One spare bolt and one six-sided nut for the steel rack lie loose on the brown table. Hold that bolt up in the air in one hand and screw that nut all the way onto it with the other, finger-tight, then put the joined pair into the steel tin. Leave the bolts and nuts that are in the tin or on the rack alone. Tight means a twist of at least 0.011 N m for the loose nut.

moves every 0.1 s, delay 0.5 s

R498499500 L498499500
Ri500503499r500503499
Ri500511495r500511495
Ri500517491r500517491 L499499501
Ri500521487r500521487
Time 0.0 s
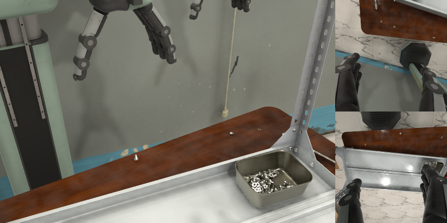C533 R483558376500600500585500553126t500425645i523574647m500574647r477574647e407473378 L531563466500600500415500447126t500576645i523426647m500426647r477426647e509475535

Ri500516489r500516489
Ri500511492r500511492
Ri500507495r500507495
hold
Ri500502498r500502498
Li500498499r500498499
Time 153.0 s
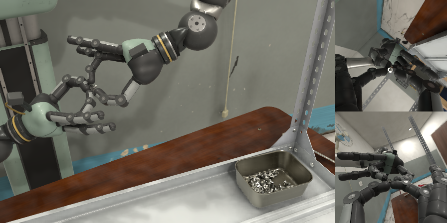C533 R463584395588458522537531412000t500489626i523585642m500506628r477585642e339573358 L463582395412542478545558432012t500515632i523401632m500485635r477398630e537531488

Rt500486507i500505496m500518507r500505496
Rt500486507m500520507
Rt500485508i500501499m500521508 Lt500493495
Rm500521508 Lt500493494m500511493r500501501
Rt500494504 Lt500491493i500501500m500510493r500505505
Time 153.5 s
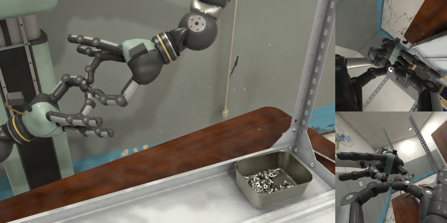C533 R463584396588458522537531413003t500487625i523599632m500508626r477599633e339573359 L463582395412542478545558432014t500516634i523401632m500484636r477398629e537531488

Rt500506498m500518507 L496500503501500500500i500502502r500506505
Rt500510497i500502498m500518507r500500499 Li500503503r500506505
L496500504i500503502m500508496r500506505
Rm500517507r500501499 Lt500488493i500504503m500508495r500506505
Rt500502499i500502498m500509504 Li500505504r500507505
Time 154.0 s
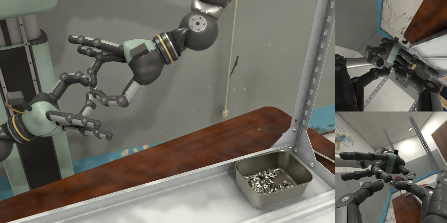C533 R463584396588458522537532413023t500473632i523601630m500515628r477602630e339573359 L463582395412542477545558432009t500518633i523401632m500491632r477398630e537531488

Rt500504499m500504502 Lt500488493i500507504r500505503
Rt500504499m500503501 Li500504503m500508496
Rt500504500m500503502r500502498 Lr500504502
Rt500504500 Lr500506503
Rt500504500 Lr500507504
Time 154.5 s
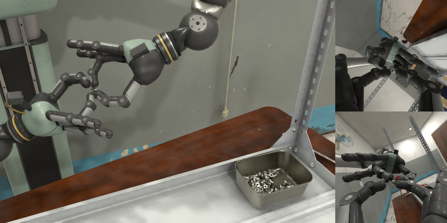C533 R463584396588458522537532413016t500482630i523601631m500516629r477600632e339573359 L463582395412542477545557432009t500519633i523407637m500492630r477408638e537531488

Rt500504500 Lr500506503
Rt500504500 Lr500505502
Rt500504500
Rt500504500 Lr500503501
Rt500500499i500502498m500502502
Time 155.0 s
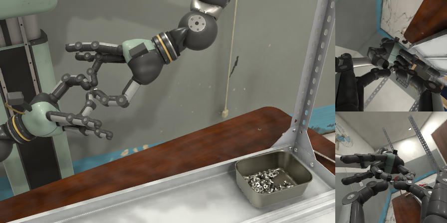C533 R463584396588458522537532413008t500486629i523600631m500512628r477600631e339573359 L463582395412542477545557432009t500518632i523412641m500492631r477415642e537531488

Rt500501498i500499500m500500501r500500499
Ri500498502r500498502
Rt500502498i500497502m500500501r500497502
Ri500499501r500498501
Ri500499501r500498501
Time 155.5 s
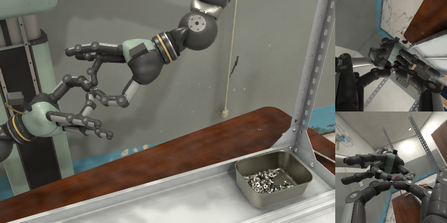C533 R463584396588458522537532413004t500490630i523600631m500512628r477600631e339573359 L463582395412542477545558432009t500518632i523411640m500492631r477422645e537531488

Rr500495504
Rr500494504 Lt500489494m500508496r500499500
Lt500492495i500496497m500503498r500492496
Rr500498501 Lt500497496i500492494m500496499r500483491
Rr500499501 Lt500500497i500486489m500493500
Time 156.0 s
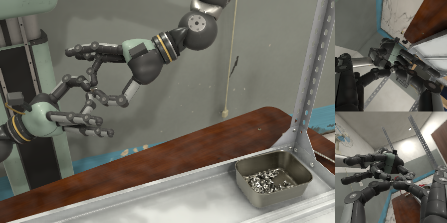C533 R463584396588458522537532413004t500489629i523595636m500511628r477596635e339573359 L463582395412542477545558432009t500518632i523411640m500492631r477422645e537531488

Lt500500497i500487489m500493501r500486490
Lt500500497i500491492m500494501
Li500496496
Ri500499500r500500499 Lt500498497i500496496
Rm500499500 L499501502506497501500i500496496m500497501
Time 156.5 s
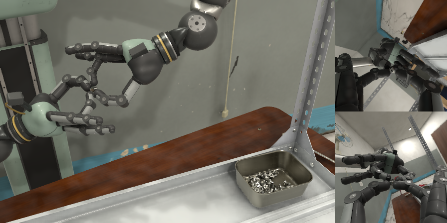C533 R463584396588458522537532413004t500489629i523595636m500511628r477590639e339573359 L463582395412542477545558432011t500518631i523406637m500489630r477407637e537531488

Rr500499500 L499500502522490505500
Ri500496503m500499499 L499500503536483508500t500497498
Ri500495503 L499500503541480509500t500496498m500499501e500501501
Rt500503499 L500500502541480509500m500501500
L500499501541481510500t500496498m500502500
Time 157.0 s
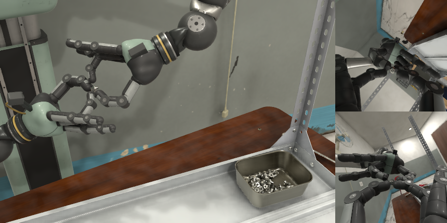C533 R463584396588458522537532413004t500489629i523594636m500511629r477589640e339573359 L463582395412542478545558432018t500520629i523401632m500484630r477404635e537531488

Rt500502499r500501500 L500499500536483509500t500498500
L499499500521490505500t500501501
L499499501506497501500
hold
hold
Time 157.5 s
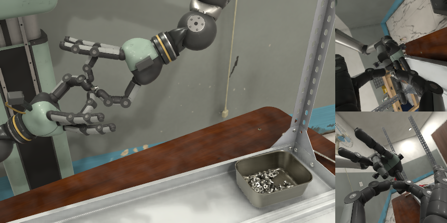C533 R463583395588458522537531413004t500490629i523589639m500512629r477588640e339573358 L463582396412542478544590498017t500517628i523401632m500483631r477404635e536533488

L498500499499501499500
L498501498498501499500t500499501i500496497m500502500r500493494
Lt500496501m500505500
L499500500m500505500
Lt500495500m500505500
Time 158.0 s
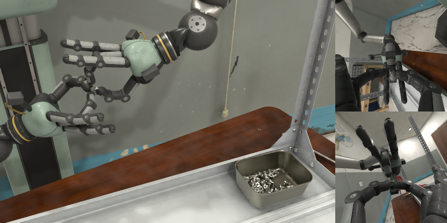C533 R463583395588458522537531413004t500490629i523589639m500512629r477589639e339573358 L463582396412542478536589527015t500517628i523401632m500484631r477404635e536534489

Lt500501500m500505500
Lm500505500
Lt500499498i500501501m500503498
Lt500496497i500505504m500504496r500502501
L499499501499500500500i500506505r500505504
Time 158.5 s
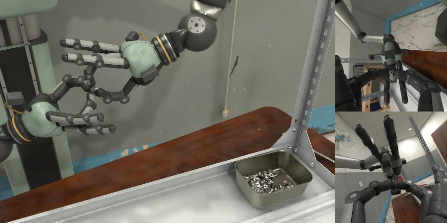C533 R463583395588458522537531413004t500490629i523589639m500512629r477589639e339573358 L463583395412542478537589526008t500514629i523398629m500489631r477400631e536534488

L499499501495503499500t500495498i500506505m500505497r500507505
L499499501490505498500t500496499i500506505m500504498r500504503
Rm500498499 L499499500488505497500i500506505
L498499500489505497500i500506505m500505498r500499499
L498499501493504498500
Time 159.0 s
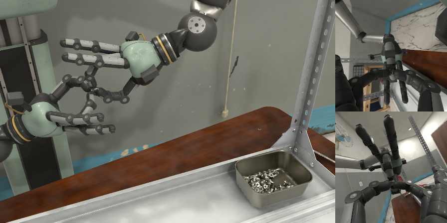C533 R463583395588458522537531413004t500490629i523589639m500512629r477589639e339573358 L463583395412542478537590525005t500514628i523401632m500491630r477404634e536534488

Lt500497499i500502501r500499499
hold
Li500502501m500505497r500497498
Li500504502
Rt500501500m500499500
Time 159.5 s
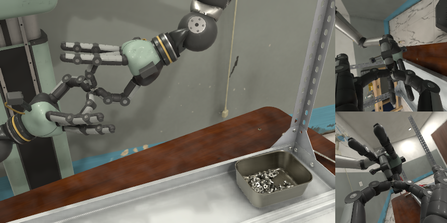C533 R463583395588458522537531413004t500490629i523589639m500512629r477589639e339573358 L463583395412542478542590505005t500513629i523410639m500491631r477412641e536534488

Rt500499500m500501500 Li500505503
Li500505502
Rt500498500m500502500
Rt500498500
Rt500496500m500505501 Li500502501
Rt500494500m500507501
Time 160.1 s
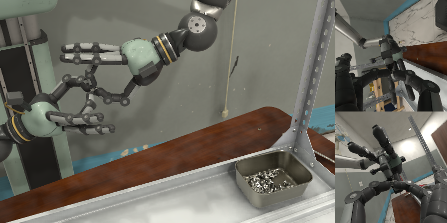C533 R463583395588458522537531412004t500490629i523589639m500512629r477589639e339573358 L463583395412542478542590506005t500513629i523414641m500491630r477412641e536534488

Rt500495500m500507501
Rt500496500i500503498r500503498
Rt500497500i500508495m500501501r500508494
Ri500511493m500499501r500510492
Ri500509494m500498501r500509493
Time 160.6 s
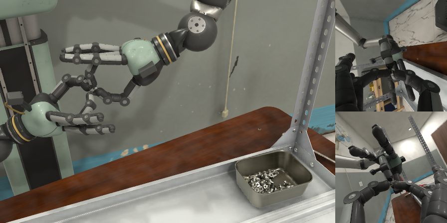C533 R463583395588458522537531413011t500486629i523589639m500515628r477589639e339573358 L463583395412542478542590505004t500513629i523420644m500491630r477412641e536534488

Ri500506495r500506495
Ri500503497r500504497
Ri500502498 L500499500
Ri500504496 L504497501i500499500m500504498
Ri500504496 L507495503i500498499r500497498
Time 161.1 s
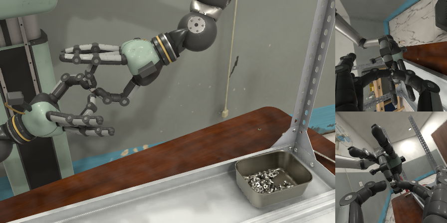C533 R463583395588458522537531413019t500482629i523599632m500518630r477598633e339573358 L463583395412542478542590505004t500513629i523420644m500491630r477412641e536534488

L511494504i500498499
L515494503500499500500i500497499r500496497
L517497502502494500500i500497499
L518501501505489500500i500498499
L520504501506485501500i500499499
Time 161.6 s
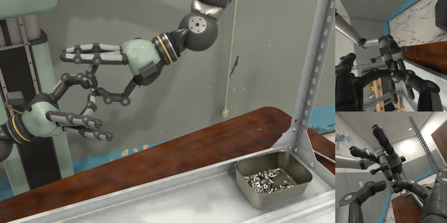C533 R463583395588458522537531413018t500481629i523600632m500517630r477602629e339573358 L465582395412542478542590506004t500513629i523419644m500491630r477412641e536533489

L520506500506483501500
L520507500506482500500
L520506499507482500500
L519506499507483500500i500499499m500503499r500495497
L519507498506483500500
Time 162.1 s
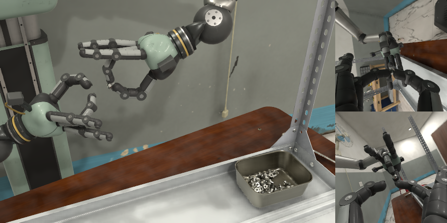C533 R463583395588458522537531413018t500481629i523599632m500517630r477602630e339573358 L475582396416543468540590517004t500513629i523416642m500491630r477411640e536531497

L520507498506483501500
L520507499507482501500
L519506499507482500500
L519506499506482500500i500499500m500504498r500501500
L519506498506483500500
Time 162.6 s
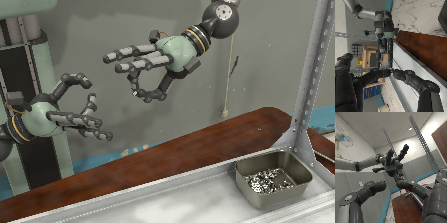C533 R463583395588458522537531413018t500481629i523599632m500517630r477602630e339573358 L486585395428548449531587538004t500513629i523415641m500491630r477409639e534530509

L520506498507483500500r500502501
L520507498507482500500r500505503
L519507499507482500500
L519506499507483500500
L519506498506483500500
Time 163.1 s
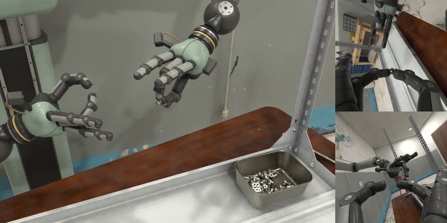C533 R463583395588458522537531413018t500481629i523599632m500517630r477602630e339573358 L499590394449555434512581558004t500513629i523413641m500491631r477408638e533528516

L519506497506482500500
L519506498507482500500
L519506498507483500500
L520506497507483500500e504499489
L520506497507482500500e504500486
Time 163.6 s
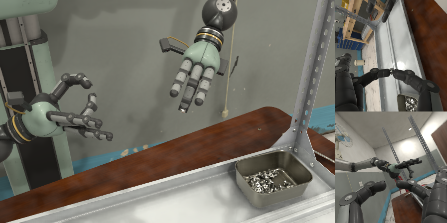C533 R463583395588458522537531413018t500481629i523599632m500517630r477602630e339573358 L510594393469563429492573568004t500513629i523413641m500491631r477413640e532527518

L520506497507482500500
L519507498507483500500
L520506497507483499500
L520506496507482500500
L519506497507482500500
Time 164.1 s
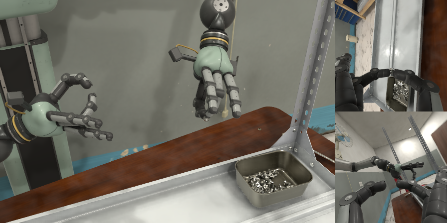C533 R463583395588458522537531413018t500481629i523599632m500517630r477602630e339573358 L522598392492572431467564570004t500513629i523413641m500491631r477413640e533528514

L520506497507482500500
L520506497507483500500
L520507497507483500500
L520506496507483500500
L520505496507483499500
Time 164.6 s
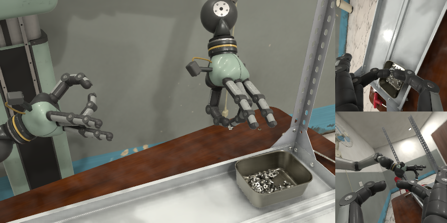C533 R463583395588458522537531413018t500481629i523599632m500517630r477602630e339573358 L534603390513581442444554562004t500513629i523413641m500491631r477413640e535530504

L521506496508482499500
L521507497508482500500
L521506497507482500500e496499463
L520506497507483500500
L519507496507483499500
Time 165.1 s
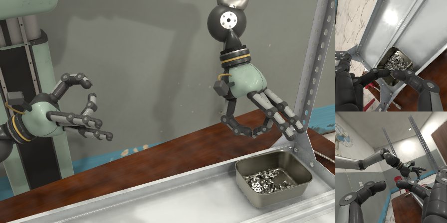C533 R463583395588458522537531413018t500481629i523599632m500517630r477602630e339573358 L546607389528587460425546547004t500513629i523413641m500491631r477413640e537533489

L516516497506486499500
L513524498504490500500m500505497
L507526500502494500500
L502523500
L499512501
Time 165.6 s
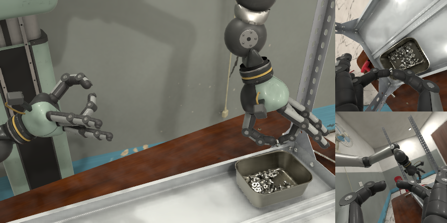C533 R463583395588458522537531413018t500481629i523599632m500517630r477602630e339573358 L559612387537592486411540523004t500513629i523413641m500491631r477413640e534533469

L498503501
hold
hold
hold
hold
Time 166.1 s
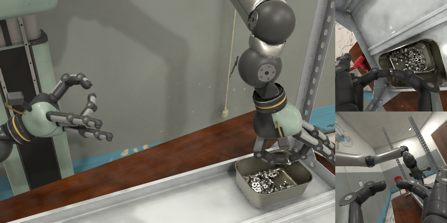C533 R463583395588458522537531413018t500481629i523599632m500517630r477602630e339573358 L563624387538592494409539515004t500513629i523413641m500491631r477413640e531538462

L499505501
L499512502
L499517502
L499517502
L499515501
L499510500
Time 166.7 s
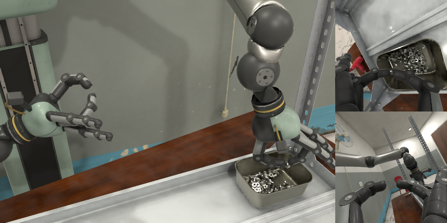C533 R463583395588458522537531413018t500481629i523599632m500517630r477602630e339573358 L563626387538592494409539516004t500513629i523413641m500491631r477413640e531539463

L499508501
L499508501
L499506501
L499504501
hold
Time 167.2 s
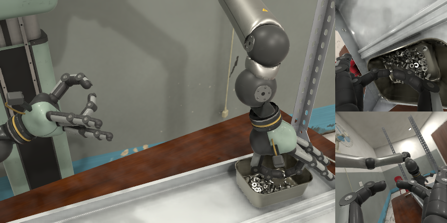C533 R463583395588458522537531413018t500481629i523599632m500517630r477602630e339573358 L563635387538592494409539516004t500513629i523413641m500491631r477413640e530543462

Lt500498500m500504498
Lt500499500m500501499
Lt500501500m500499500
hold
Lt500502500m500499500
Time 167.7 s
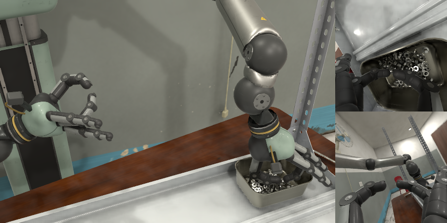C533 R463583395588458522537531413018t500481629i523599632m500517630r477602630e339573358 L563638388538592494409539516004t500513629i523413641m500491631r477413640e529545462

Lm500498500
Lt500504500i500493495m500494500r500493496
Li500489492r500489493
Lt500502500i500488492r500489492
Li500492494r500493494
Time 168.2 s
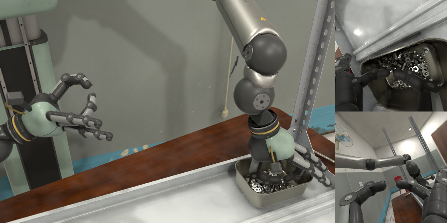C533 R463583395588458522537531413018t500481629i523599632m500517630r477602630e339573358 L563638388538592494409539516006t500514629i523413641m500490631r477413640e529545462

L499499500i500495496
Li500498498r500496496
Li500496496r500493494
Li500496496
Lr500496496
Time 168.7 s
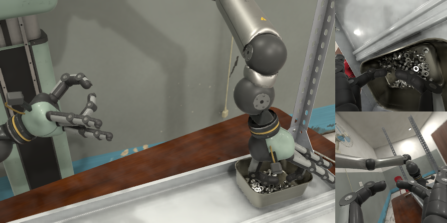C533 R463583395588458522537531413018t500481629i523599632m500517630r477602630e339573358 L563638388538592494409539516015t500517629i523401632m500484631r477403634e529545462

hold
hold
Li500496496r500499499
L499498501
hold
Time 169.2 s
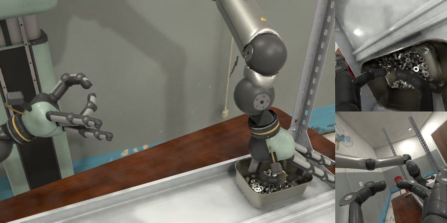C533 R463583395588458522537531413018t500481629i523599632m500517630r477602630e339573358 L563638388538592494409539516015t500517629i523402633m500484631r477398630e529545462

hold
Li500496496
hold
L499494500
L499485500e502491499
L499476501i500496496
L498470501
L497463501
L496455501
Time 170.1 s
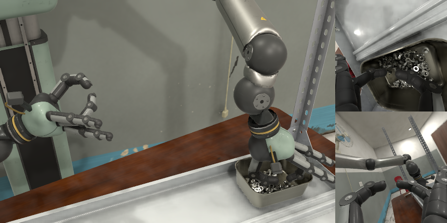C533 R463583395588458522537531413018t500481629i523599632m500517630r477602630e339573358 L563637388538592494409539516015t500517629i523403634m500484631r477397629e529544462

L495451501i500496497e505478501
L493449501e505467498
L494455502e503463495
L496465502i500496496e502467497
L498480501e501479497
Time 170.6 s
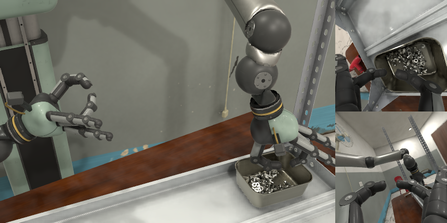C533 R463583395588458522537531413018t500481629i523599632m500517630r477602630e339573358 L562619388538592493409539516015t500517629i523403634m500484631r477397629e532537464

L499492501i500496497
L499498500i500498498
L499499500i500496497
Li500498498
Li500499499
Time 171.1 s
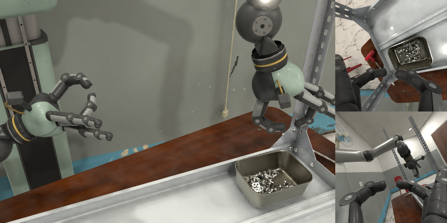C533 R463583395588458522537531413018t500481629i523599632m500517630r477602630e339573358 L560599388539592493409539516015t500517629i523400632m500484631r477397629e534520464

hold
Li500498498
hold
hold
hold
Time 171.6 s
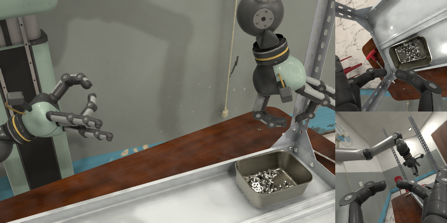C533 R463583395588458522537531413018t500481629i523599632m500517630r477602630e339573358 L560598388538592493409539516015t500517629i523399630m500484631r477397629e534520464

hold
hold
hold
hold
hold
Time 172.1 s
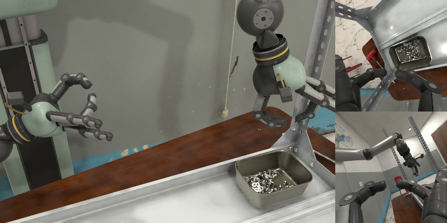C533 R463583395588458522537531413018t500481629i523599632m500517630r477602630e339573358 L560598388538592493409539516015t500517629i523399631m500484631r477397629e534520464

hold
hold
hold
hold
hold
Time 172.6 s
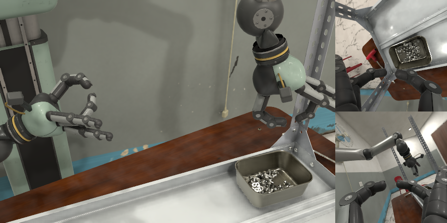C533 R463583395588458522537531413018t500481629i523599632m500517630r477602630e339573358 L560598388538592493409539516015t500517629i523399631m500484631r477397629e534520464

done
